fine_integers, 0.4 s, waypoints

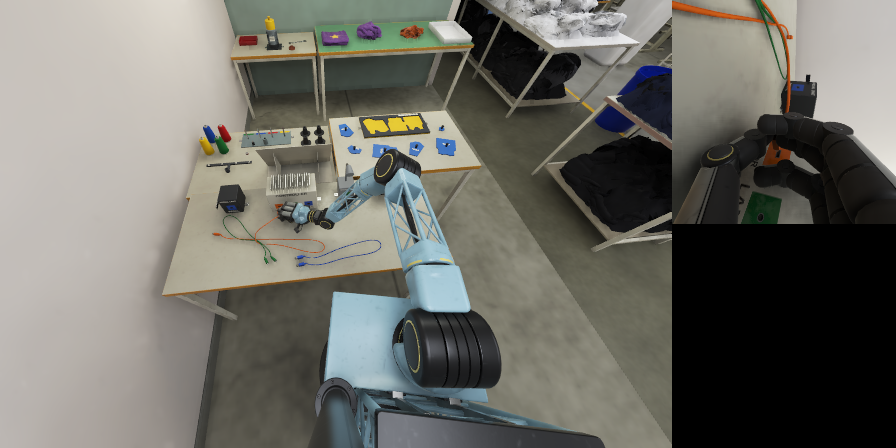R 663 570 64, 19 96 -22, 4 21 98, 2, tips 0 -26 180, 30 -18 147, 0 0 168, -30 -22 139. Base. Camera 9 210 1043, 53 5 -85, 9 -100 0
66273,57046,6382,2336,23505,18835,196,0,-2552,18036,3034,-1847,14750,0,-26,16794,-3035,-2222,13886,0,0,0

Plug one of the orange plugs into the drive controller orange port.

67134,57248,6376,2383,23484,18799,0,0,-883,17442,3034,-1793,14789,0,-1681,15751,-3034,-2234,13866,-2,0,5
